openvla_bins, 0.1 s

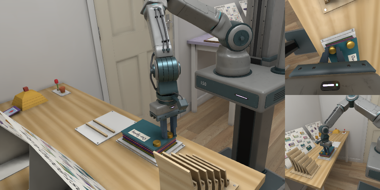R 89 127 800, 8 91 41, -87 27 -41, 24. Base. Camera 515, -9 -91 -41

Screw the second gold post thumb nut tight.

128 128 128 128 128 127 81 128 128 128
